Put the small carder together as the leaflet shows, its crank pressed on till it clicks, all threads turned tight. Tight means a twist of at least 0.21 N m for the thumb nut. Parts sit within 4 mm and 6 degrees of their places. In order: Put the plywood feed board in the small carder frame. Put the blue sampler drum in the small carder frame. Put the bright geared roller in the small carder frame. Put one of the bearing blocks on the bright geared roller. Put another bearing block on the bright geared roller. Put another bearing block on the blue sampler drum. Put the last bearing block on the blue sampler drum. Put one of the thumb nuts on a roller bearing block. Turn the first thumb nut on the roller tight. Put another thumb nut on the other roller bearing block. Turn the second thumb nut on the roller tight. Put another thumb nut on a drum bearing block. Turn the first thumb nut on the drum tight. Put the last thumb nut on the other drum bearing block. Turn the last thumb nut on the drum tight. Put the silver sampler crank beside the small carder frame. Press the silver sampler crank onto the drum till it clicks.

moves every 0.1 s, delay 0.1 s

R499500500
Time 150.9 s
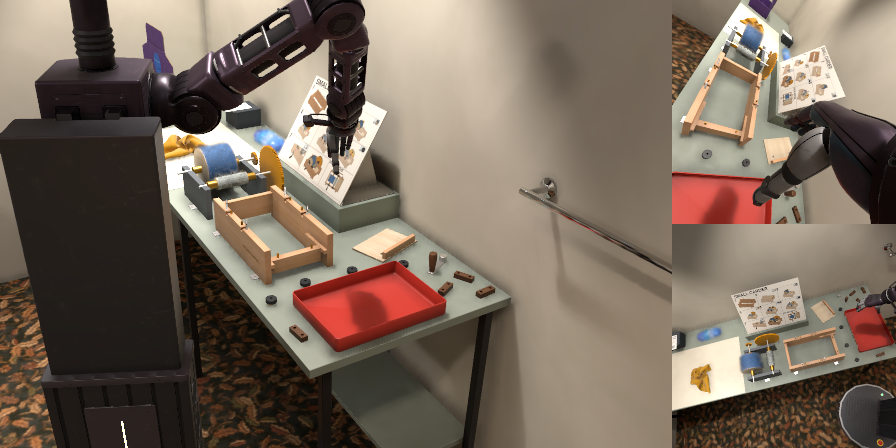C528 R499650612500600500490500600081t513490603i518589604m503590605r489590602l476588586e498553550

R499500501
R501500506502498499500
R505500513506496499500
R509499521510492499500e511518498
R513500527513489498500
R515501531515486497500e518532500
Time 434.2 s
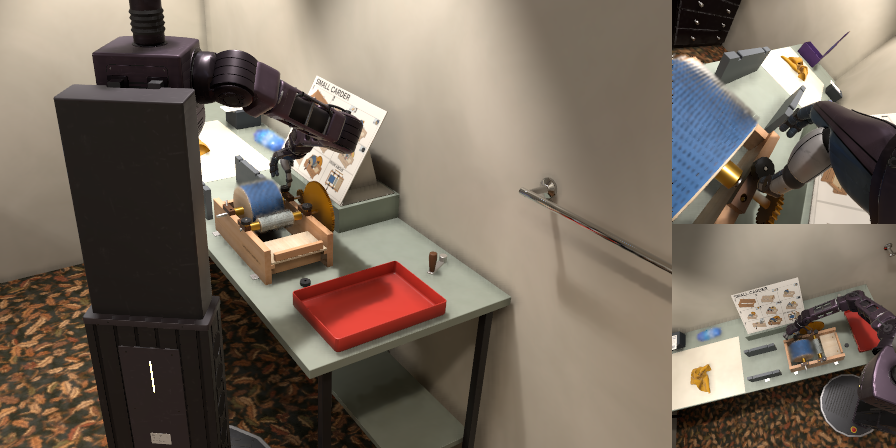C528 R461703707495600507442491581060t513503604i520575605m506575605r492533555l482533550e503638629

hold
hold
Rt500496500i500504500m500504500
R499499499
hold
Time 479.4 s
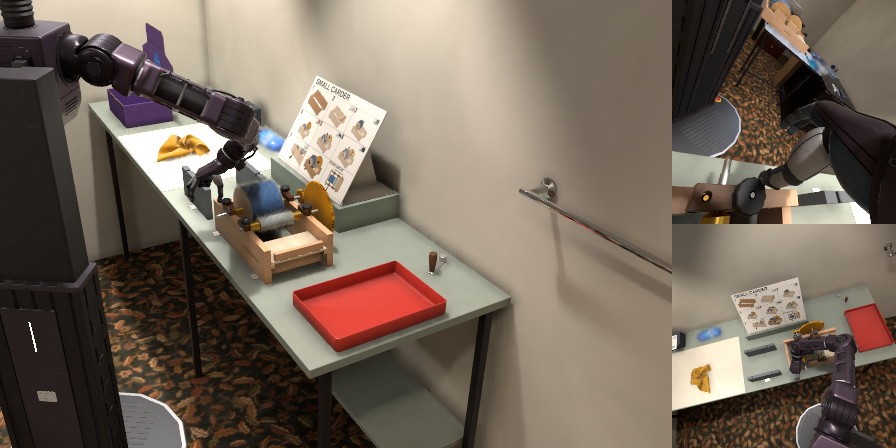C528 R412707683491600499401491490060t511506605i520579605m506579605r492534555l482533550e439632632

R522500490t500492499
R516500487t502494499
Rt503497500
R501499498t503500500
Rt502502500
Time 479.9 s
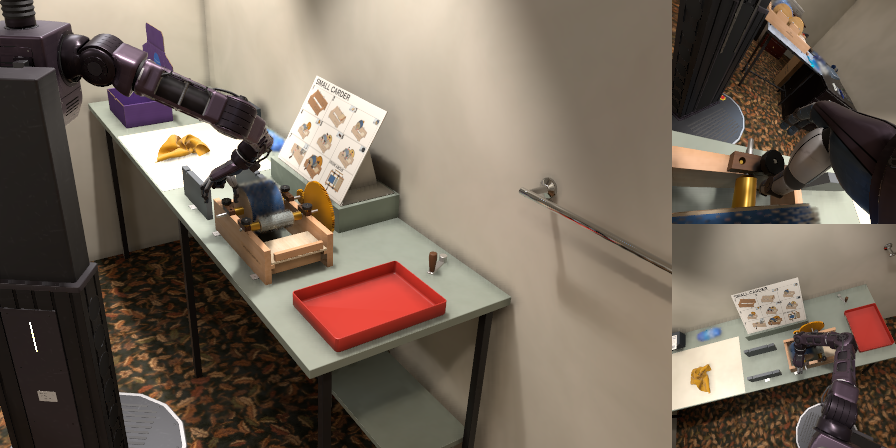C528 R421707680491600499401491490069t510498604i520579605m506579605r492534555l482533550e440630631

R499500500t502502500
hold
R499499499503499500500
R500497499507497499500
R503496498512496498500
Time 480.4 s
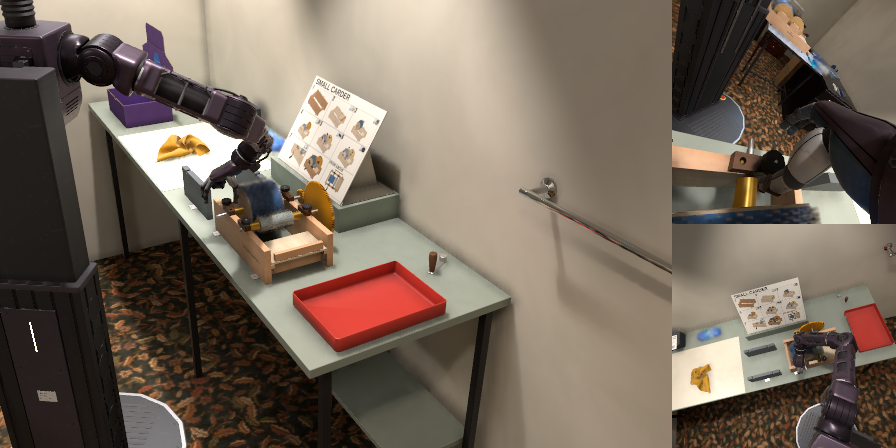C528 R421707680491600502401492489067t513500604i520579605m506579605r492534555l482533550e441629630

R506497498517494498500
R507500497519494498500e507485488
R507503498518494499500
R505504498514495499500
R503505500509497500500t499498500
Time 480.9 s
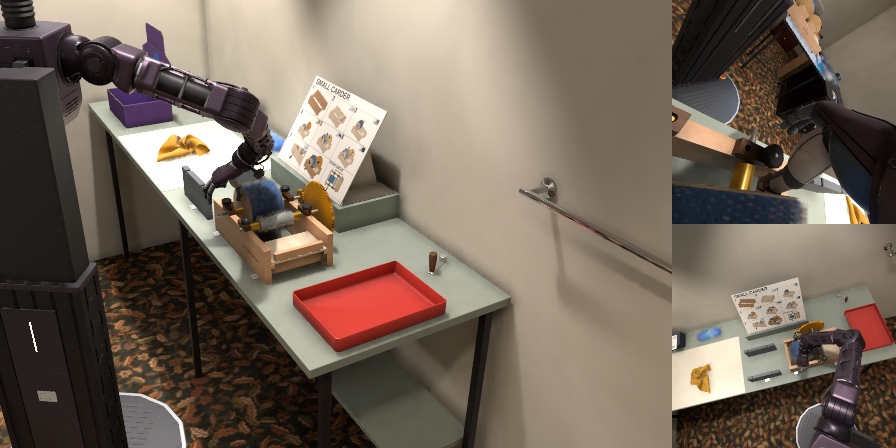C528 R424707680492596528402499478064t513502605i520579605m506579605r492534555l482533550e443623624

Rt499497500
hold
Rt499496500
hold
Rt499495499
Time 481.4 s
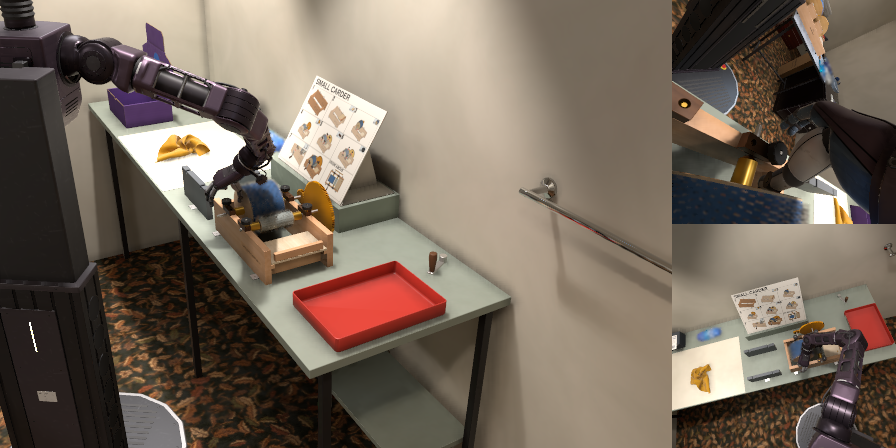C528 R424708680492594533403500477065t513502605i520579605m506579605r492534555l482533550e443624623

Rt500501499i500496500m500495500
R500500501
Rt500503500i500496500m500495500
Rt500504500i500496500m500495500
Rt500504500i500496500m500495500
Ri500495500m500495500
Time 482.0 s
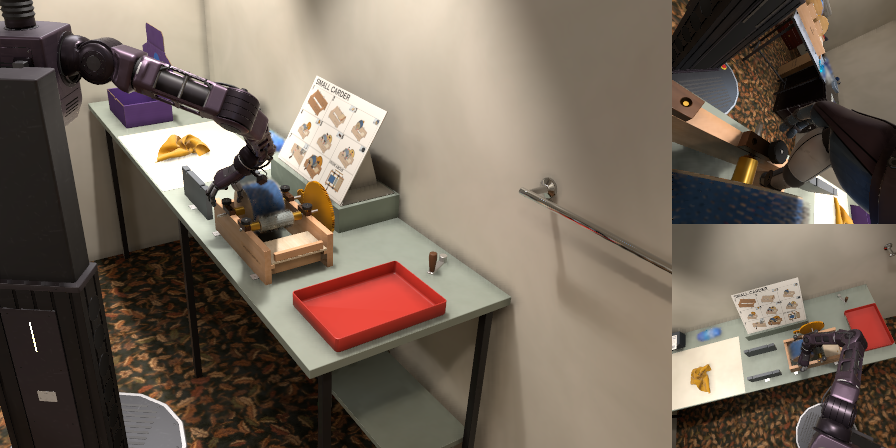C528 R424708680492594533403500477053t513507605i520573605m506571605r492534555l482533550e443624623

Rt500504500i500495500m500495500
Rt500504500i500495500m500495500
Rt500504500i500495500m500495500
Rt500504500i500495500m500495500
Rt500504500i500495500m500495500
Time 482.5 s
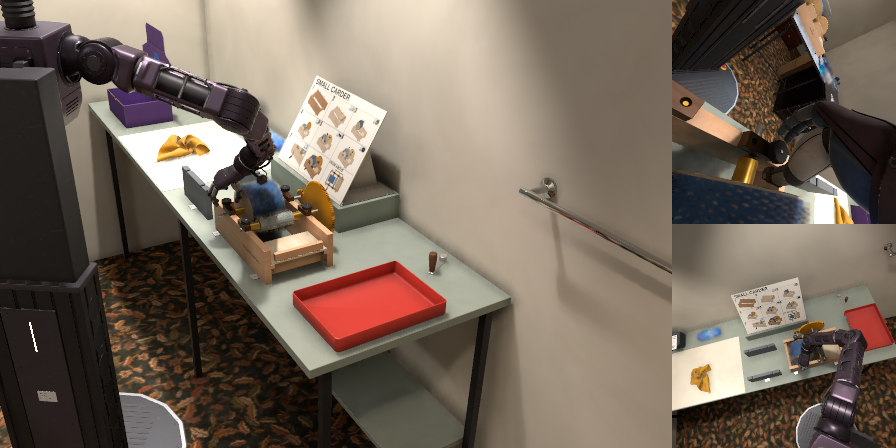C528 R424708680492594533403500477040t513512605i520565605m506564605r492534555l482533550e443624623

Rt500504500i500495500m500495500
Rt500504500i500494500m500495500
Rt500504500i500495500m500495500
Rt500505500i500494500m500495500
Rt500505500i500494500m500495500
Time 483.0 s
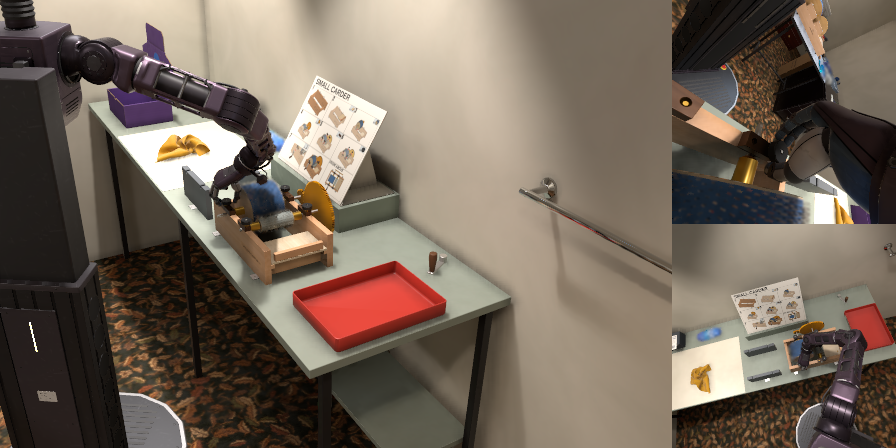C528 R424708680492594533403500477027t513518605i520558606m506557606r492534555l482533550e443624623

Rt500505500i500494500m500500499
Rt500505500i500498500
Rt500504499i499498499m500496499
Rt500506498i499496498m500494498r500500498l501500498
R499500500500510500500t500505499m500494499
R498500501500528499500t500506499r500500498
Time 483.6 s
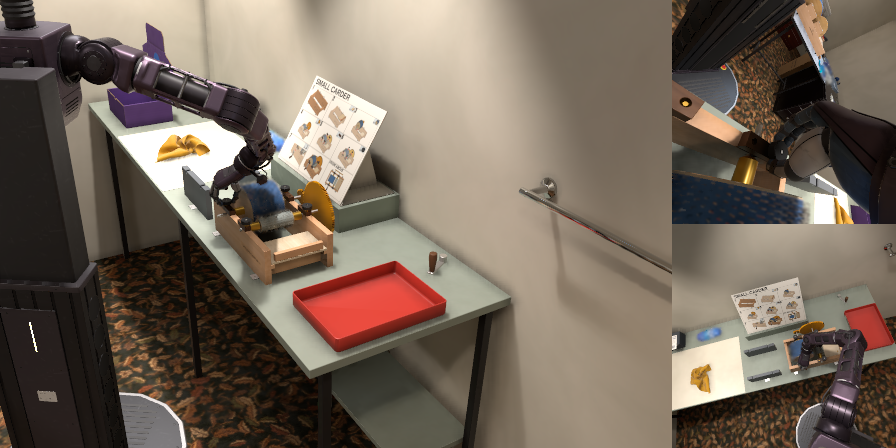C528 R424708680493594533402500480022t513521604i520555605m506556605r492534554l482533549e443623623

R497500501500543499500r499500498l500500498
R497500501501549500500t502508498r499500498l500500498
R498500501501551500500t505509498i499496499m499494498r500500498
R498500503500550500500r500500498l500500498
R498500505500550500500t505507499r500500498e502492501
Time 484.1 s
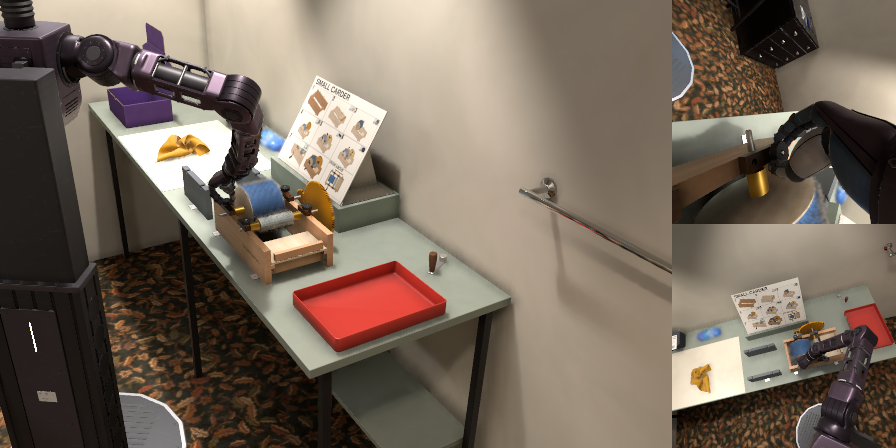C528 R424708679519594528417500556021t512522604i520553605m506557606r492534551l482533546e445614617

R499499506501550500500t503507498m499492497r500500498l500501498e500501504
R501499506502546499500i499498500r500501498
R502500505500537499500l500501498
R502500503500530499500r500501498
R501501503500527499500e497513505
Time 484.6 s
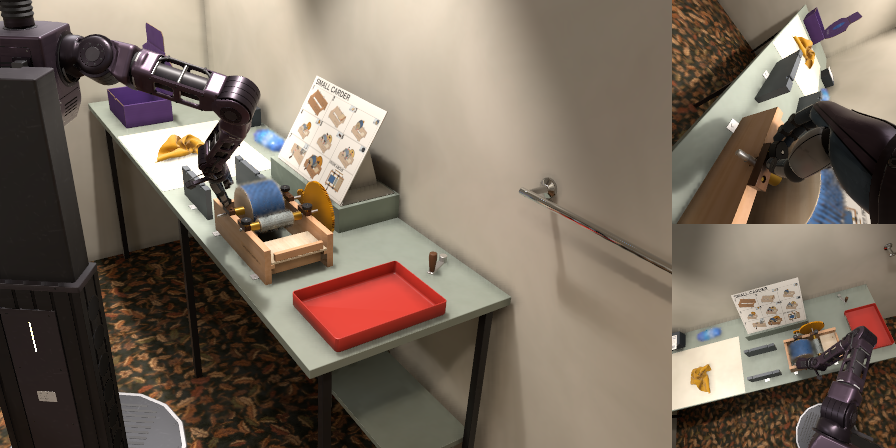C528 R423708680532594509473500596021t513522604i521554605m505557605r492535548l482535543e444617617

R502501502500520499500
Rt501506499m500492498r500501499e501501508
Rm500491498
Rm500492498
Rl500501500
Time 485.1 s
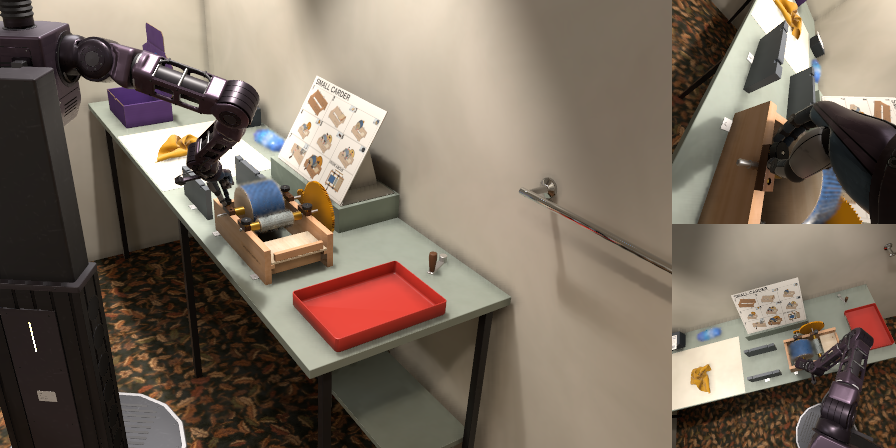C528 R423708680533594503490500599020t513522604i521553605m506558606r492536547l481535543e444619619

Rt502504499m499495498
Rt500501500i500499500m500499500l501500500
Rt500498500i500502500m500501500l500499500
Rt500496500i500504500m500503500
Rt500493500i500509500m500506499r500499501l500499501
Ri500511500m499506499r500499504l501499503
Ri499510500m499504499r500499503
Ri498505500m499501500r500499506l501499505
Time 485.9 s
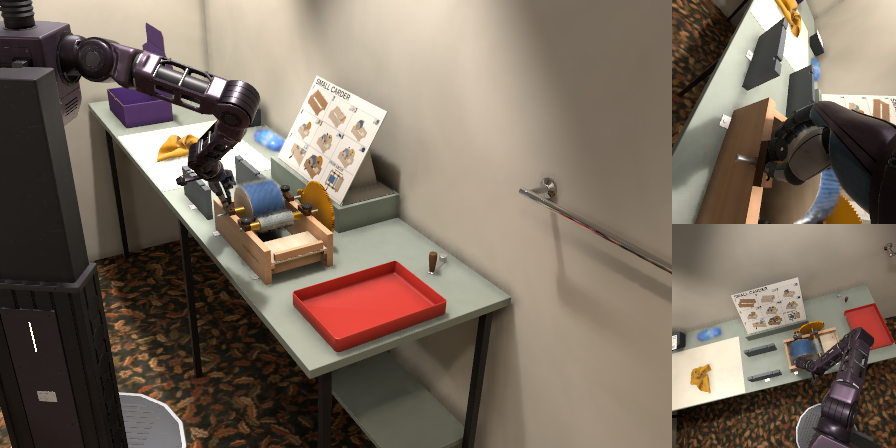C528 R424708680534594503490500600035t512516604i521563605m506565605r492535549l482534545e444619619

R497499501500495500500i499500500m500499500r500499504
R498499500501478500500i499498500r500500503
R500499499501462500500r500500502
R500500498500458500500l500500501
R500500499500461500500l500500501
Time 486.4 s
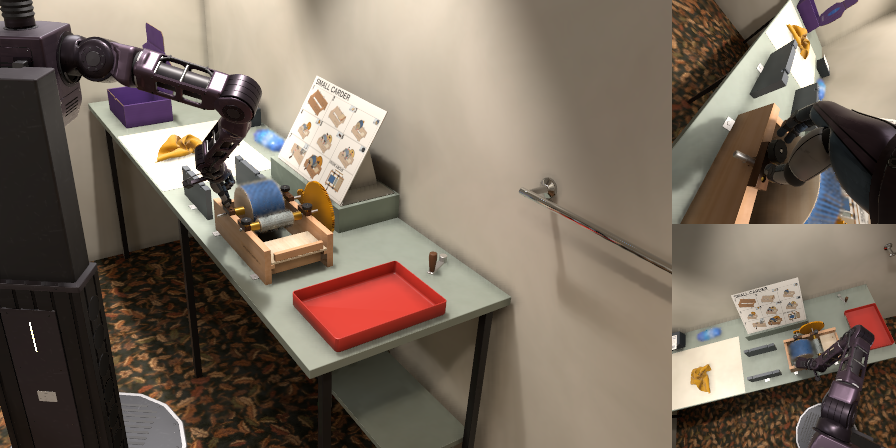C528 R424708680531594515458499591037t512515604i520564605m505564605r492534554l482533549e446613621

R498500499500465500500r500500501e498503489
R499501499499470499500e493516474
R502501497499474499500e489525467
R503499498500475499500e488527474
R501498500500470500500
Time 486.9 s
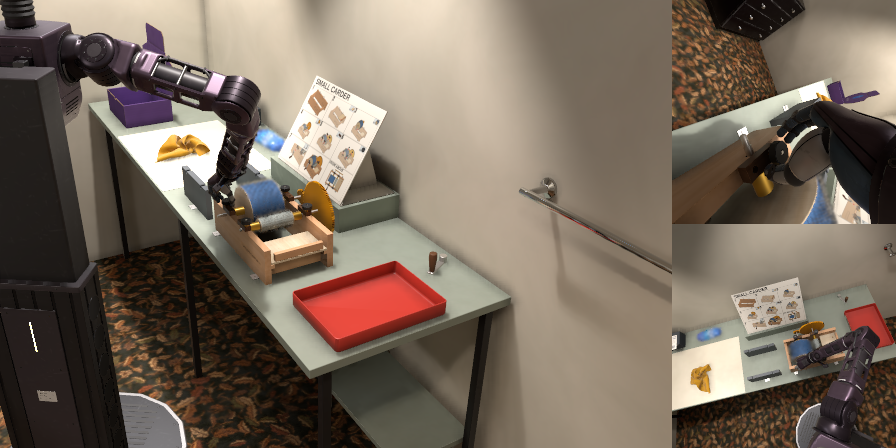C528 R424708680519594528417500556037t512515604i520564605m505564605r492534555l482533550e443619611

R501499501500462500500
R501500501500454500500
R501500501500451500500
R501499501499459500500
R500499501499477500500
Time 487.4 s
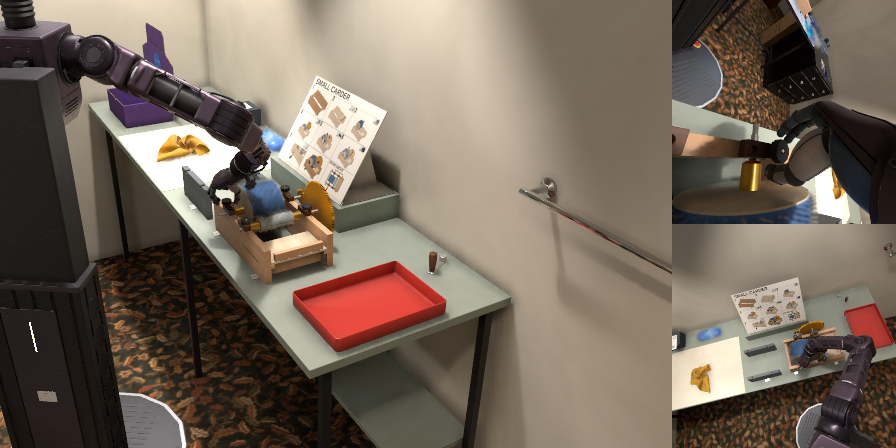C528 R425708680497594535401500489037t512515604i520564605m505564605r492534555l482533550e440630617

hold
hold
hold
Rt500504500i500496500m500495500
hold
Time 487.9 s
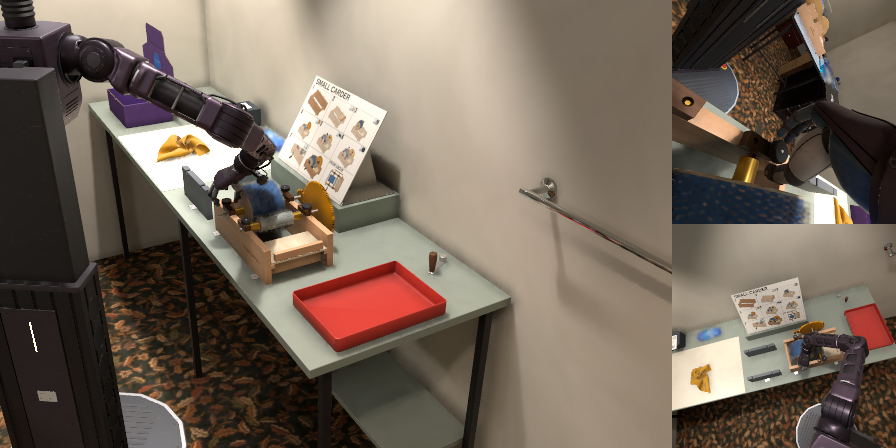C528 R425708680492594533403500477037t512515604i520564605m505564605r492534555l482533550e440631619

Rt500504500i500496500m500495500
Rt500503500i500496500m500495500
Rt500503500i500496500m500495500
Rt500503500i500496500m500495500
Rt500503500i500496500m500500499
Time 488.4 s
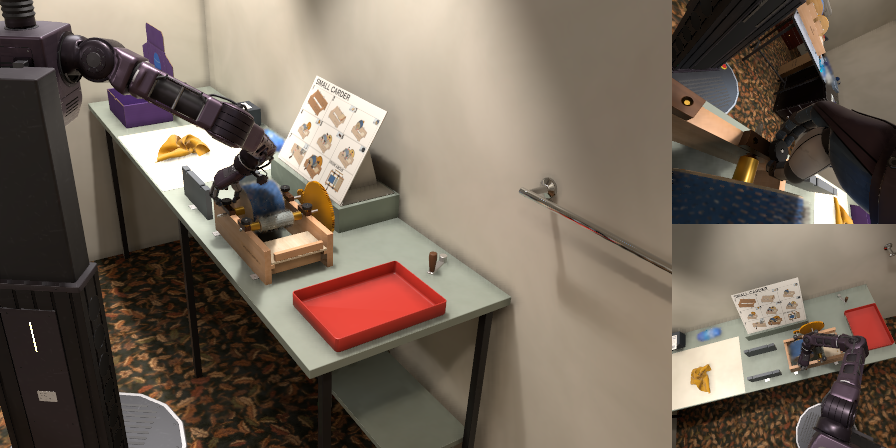C528 R424708680492594533403500477025t513520604i520558605m505557606r492534555l482533550e440631619

Rt500499500i500496500m500501499
Rt500504500i500499500m500496499
Rt501517496i499493498m499489497r500500498l500500499
R499500501500502500500t502521494i499490497m499487496l500500498
R498500500500519500500t502521492i499489496m499487495r500500497l501500498e503491488
R496500500500540500500t502522492l501500498
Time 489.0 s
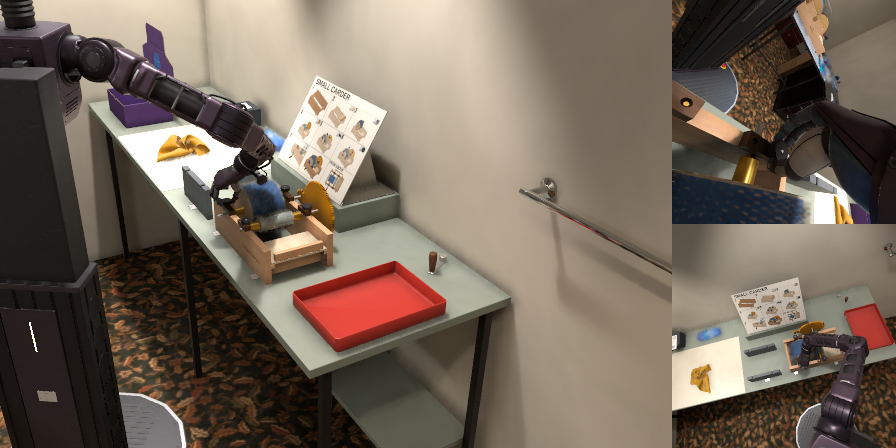C528 R424708680495594534401500485021t512523604i520555605m505556605r492534553l482533548e440630617

R495500500500554500500t503525490i498488496m500485494r500500498l501500498
R496499501500556500500t506529488i497488496m500484493r500500498l500500498e506473482
R497499502501545500500t510532486i497488496m500482492r499500498l500500498e510471500
R497499504501533500500t512532485r499500498l500500498
R497499505501526500500t514532485m499481491r500500498
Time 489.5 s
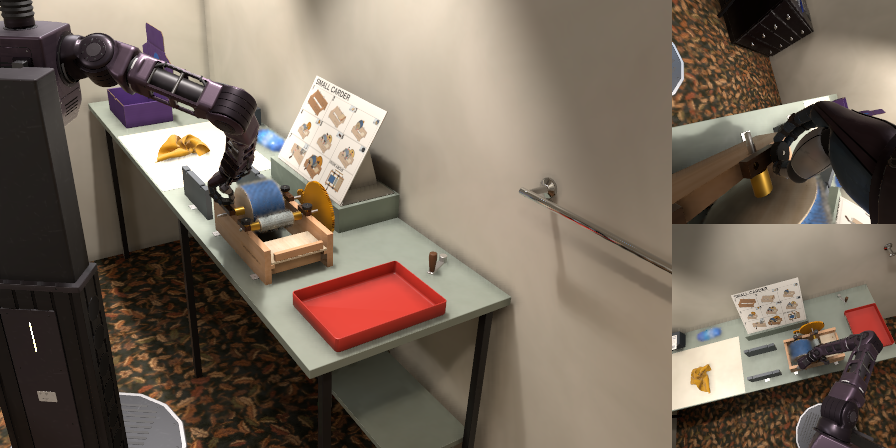C528 R423708679520594527420500560019t504523604i520551604m507556605r492534550l482533545e444617613

R499498504501524500500t516533485r500501498l500501498
R500498503500525499500i498492497m497483492r500501498
R500498504500536499500t518534484
R500498505500546499500
R502499505499536498500
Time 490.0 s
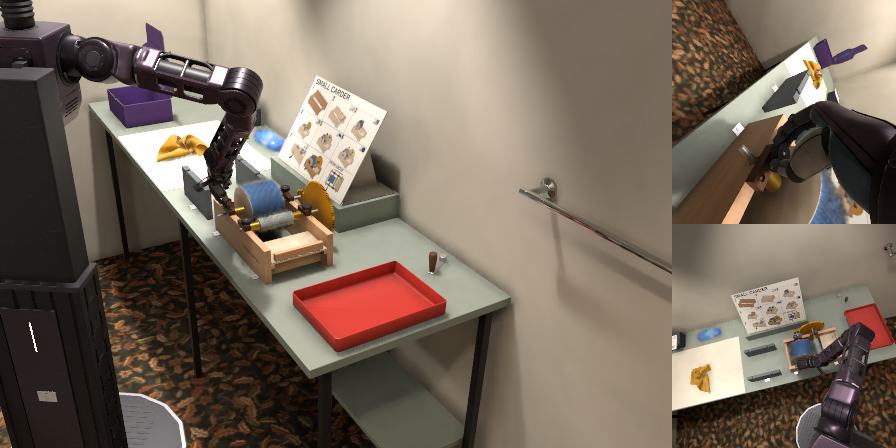C528 R422708679530595513462499593009t519531602i520548603m506557605r492535548l482534543e446614620

R505500504499517498500t501523489i498490497m499475488r500501499l500501499
Rt496510495i498488496m499480492
Rt495509496
Rt495511495i498486495m500483493
R505499497t497509496i498487495m498484492l500500501
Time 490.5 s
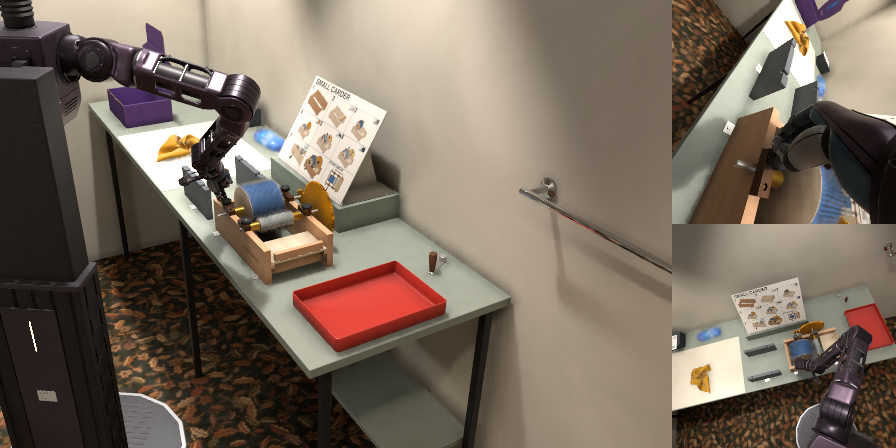C528 R422708681532594508476500597000t522544597i520549604m508552605r492536547l482535543e445617621

R505496497t495499502i499494498m497489496r500500501l500500502
R505493496t492486506i499502500m497498499r500499505l501498506
R505490496t491480507i500505501m497502500l500499504
R504490497t488477507m499502499r500499506
Rt486476505m499501499r500499504l500500501
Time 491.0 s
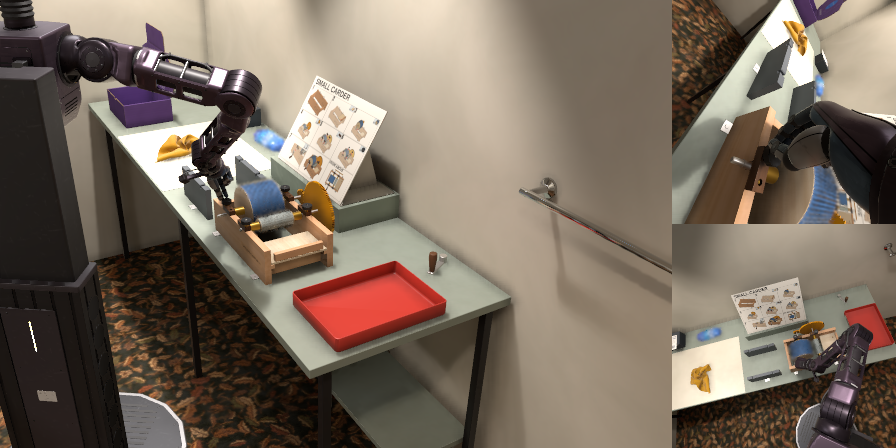C528 R424704680533594508477500597011t517530604i520553605m506553605r492534552l482534547e446612621

Rt494491501m499501500l500500501
Rt499500500i500501500
Rt502504500r500500501l500500501
Rl501499502
hold
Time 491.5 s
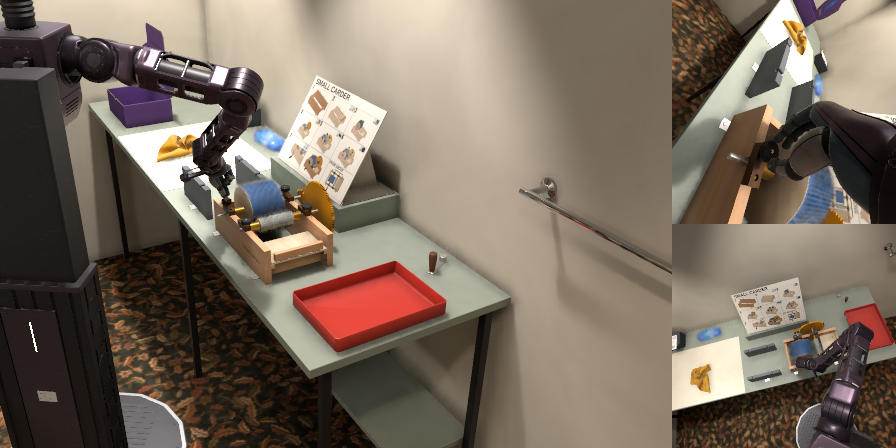C528 R423704680533594508476500597019t512523605i520554605m505555605r492534555l482533549e446612621

hold
hold
hold
Rt500491500i500510500m500510500
hold
R499499501i500508500
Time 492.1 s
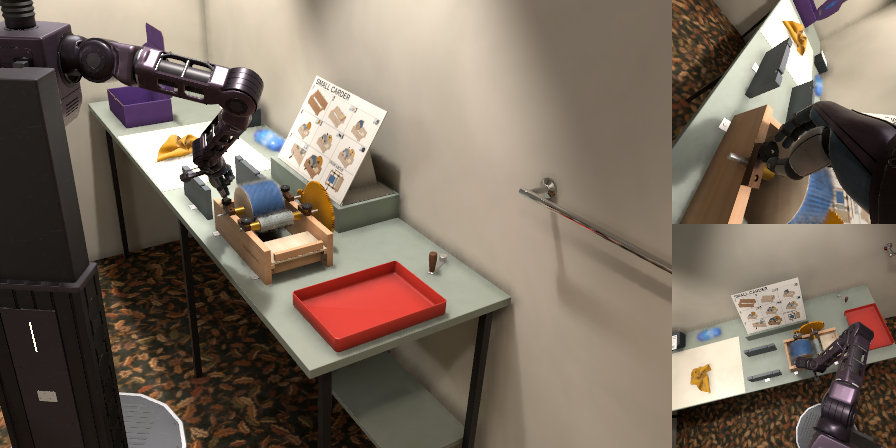C528 R423704680533594508476500597031t513518605i520561605m505561605r492534556l482533550e446612621

hold
hold
hold
R499500501500490500500
R500500501501470500500
R501500499501460500500
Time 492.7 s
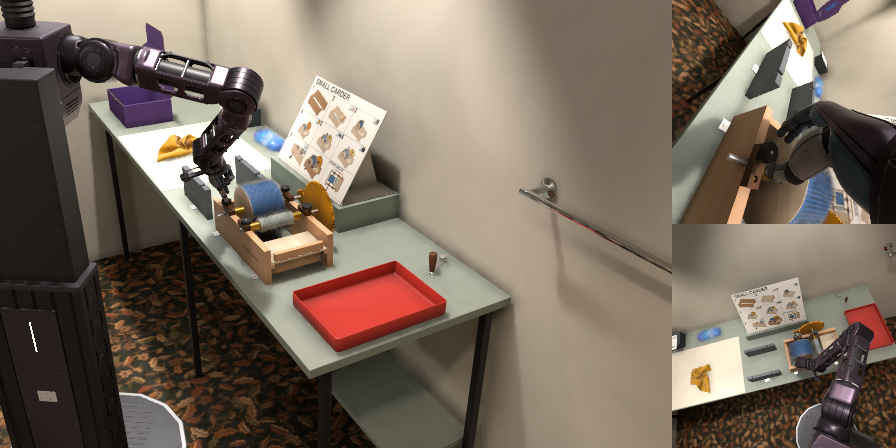C528 R423704681532594511468500595037t513515605i520564605m505564605r492534556l482532550e447610622

R501500497499469500500
R500500498499483500500
R499499500500490500500
R499500501500491500500
R499500501500491500500
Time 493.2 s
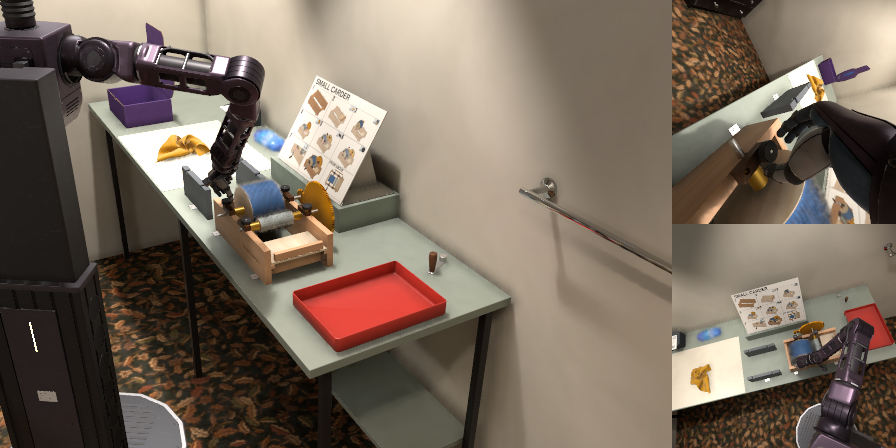C528 R424704680525594523433499574037t513515605i520564605m505564605r492534556l482533550e447606623

R499500501500491500500
R498500500500491500500
R498499500500491500500
R498500500500492500500
R498499500500491500500
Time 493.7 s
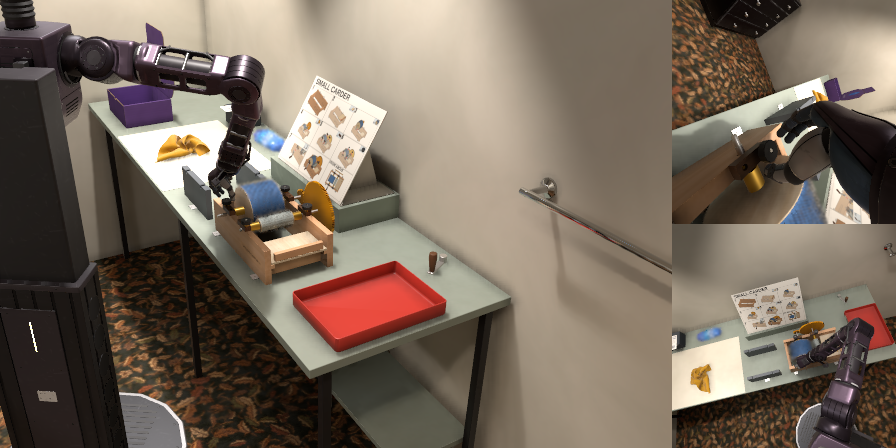C528 R424704680521594527422500563037t513515605i520564605m505564605r492534556l482533550e447606623

R498499501500491500500
R499499500500491500500
R498500500500489500500
R499500499500484500500
R499500499499481500500
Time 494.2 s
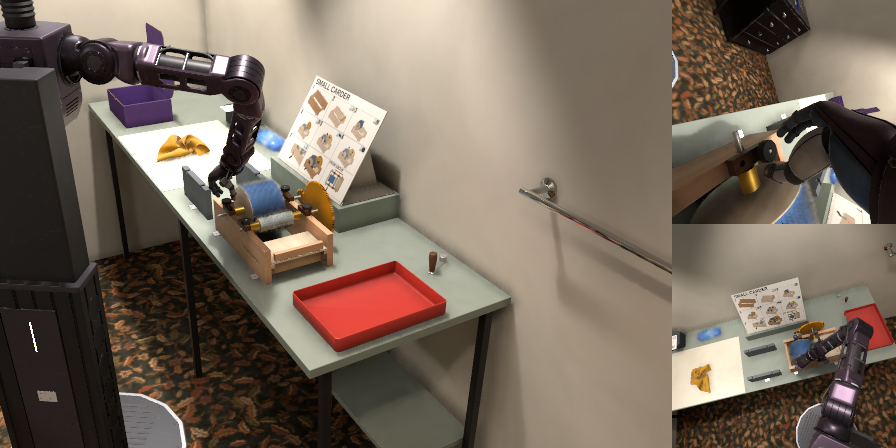C528 R424704681516594531413499549037t513515605i520564605m505564605r492534556l482533550e447606624

R500500498499481500500
R500500498499481499500
R500500499500480499500
R500500500500470500500
R501500501500458500500
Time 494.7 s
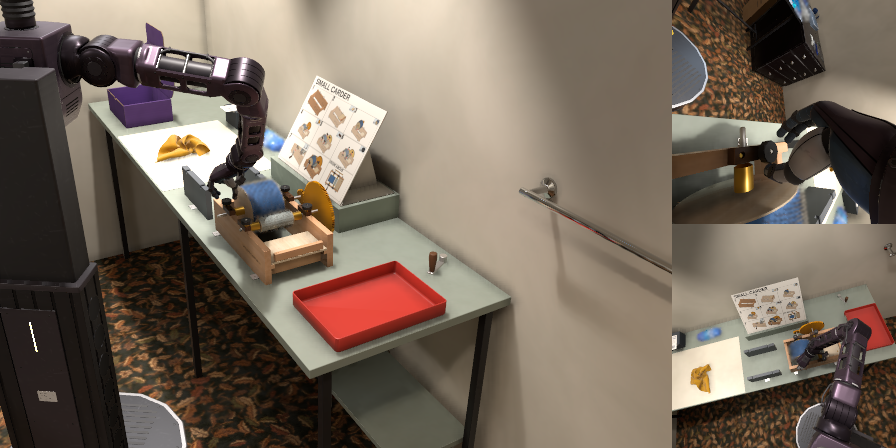C528 R424704680506594534401500516037t513515605i520564605m505564605r492534556l482533550e447609626

R502500501499463499500
R501500500499480499500
R499503500
R498506500
R499509500500500500500
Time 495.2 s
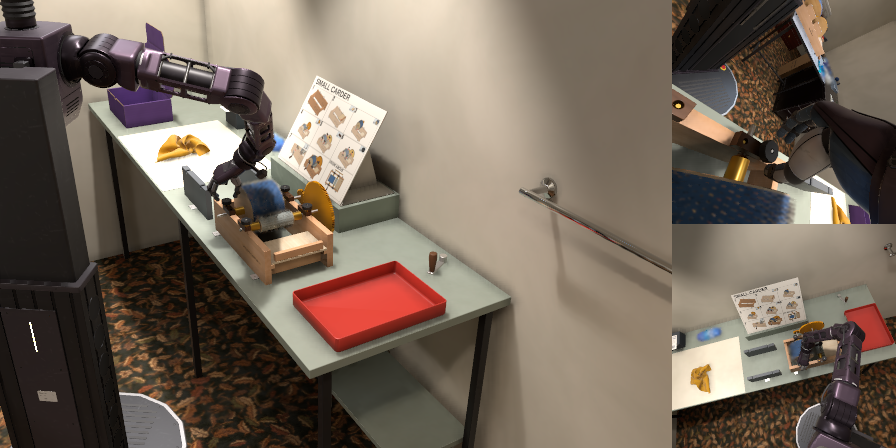C528 R424705680492594533403500476037t513515605i520564605m505564605r492534556l482533550e446615629

R499509500
R499507501
hold
R499500500
hold
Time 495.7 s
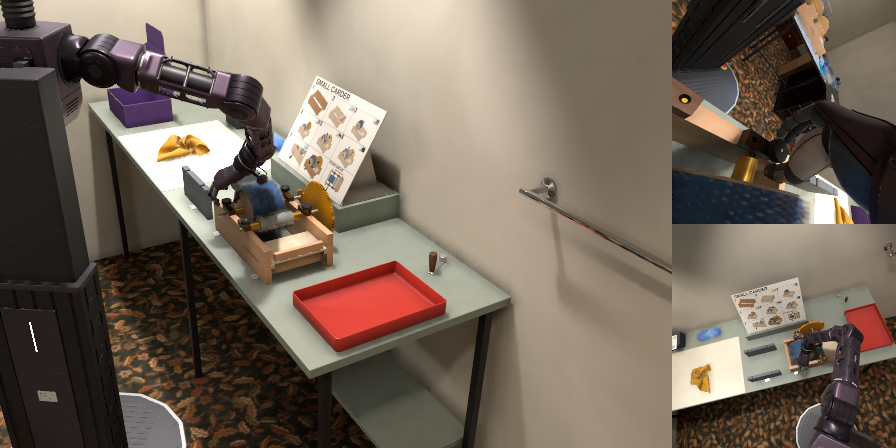C528 R424708680492594533403500476037t513515605i520564605m505564605r492534556l482533550e445618629

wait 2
Rt500504500i500498500m500498500
Rt500507500i500495500m500495500
hold
Rt500506500i500495500m500495500
Rt500501500i500495500m500495500
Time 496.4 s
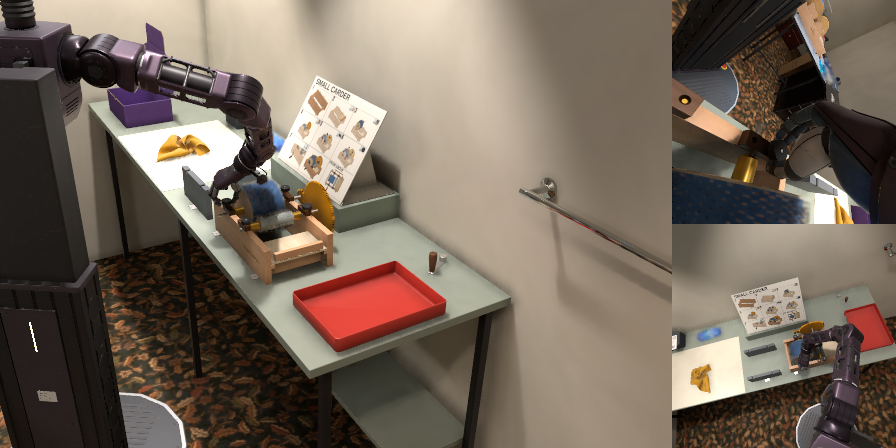C528 R424708680492594533403500476026t513520605i520559605m505560605r492534556l482533550e445618629

Ri500495500m500495500
Ri500497500m500495500
Rt501510498i500496499m500497499
Rt502524492i499491497m500492496r500500498l500500498
Rt504535484i498485494m500486493
